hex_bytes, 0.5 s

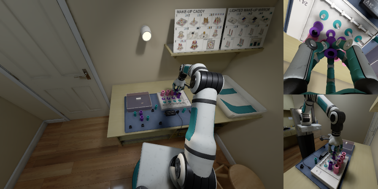R 351 695 651, 0 100 -1, -97 0 25, 24, tips 0 -19 147, 18 -6 147, 12 17 146, -13 17 147, -20 -6 146. Base. Camera 868, 0 76 65, 100 0 0

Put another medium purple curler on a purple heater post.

8057F78867DF7B07FFF0E800800800800800800800800800800800800800800800800800800
